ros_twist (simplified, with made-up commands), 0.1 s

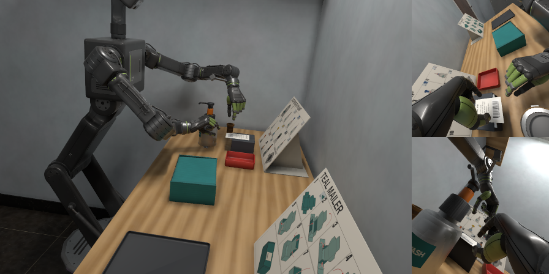R 467 110 903, 78 34 -53, 49 20 85, 11, tips 15 28 124, 15 65 125, 6 43 74, -10 40 66, -21 39 60. L 535 150 974, 0 0 -100, -42 91 0, 26, tips 15 -18 125, 15 -75 125, 7 -43 74, -10 -40 66, -21 -39 59. Base. Camera 588 -1422 1394, -10 94 -32, 99 14 8

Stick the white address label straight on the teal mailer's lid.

right_twist: {linear: {x: 0.090, y: 0.047, z: -0.071}, angular: {x: 0.00, y: 0.00, z: 0.00}}
right_gripper: {position: 0.011}
right_thumb: {thumb_x: 0.000, thumb_y: 0.000, thumb_z: 0.000}
right_index: {index_x: 0.000, index_y: 0.000, index_z: 0.000}
right_middle: {middle_x: 0.000, middle_y: 0.000, middle_z: 0.000}
right_ring: {ring_x: 0.000, ring_y: 0.000, ring_z: 0.000}
right_little: {little_x: 0.000, little_y: 0.000, little_z: 0.000}
left_twist: {linear: {x: 0.018, y: -0.017, z: 0.084}, angular: {x: 0.00, y: 0.00, z: 0.00}}
left_gripper: {position: 0.026}
left_thumb: {thumb_x: 0.000, thumb_y: 0.000, thumb_z: 0.000}
left_index: {index_x: 0.000, index_y: 0.000, index_z: 0.000}
left_middle: {middle_x: 0.000, middle_y: 0.000, middle_z: 0.000}
left_ring: {ring_x: 0.000, ring_y: 0.000, ring_z: 0.000}
left_little: {little_x: 0.000, little_y: 0.000, little_z: 0.000}
cmd_vel: {linear: {x: 0.000, y: 0.000}, angular: {z: 0.00}}
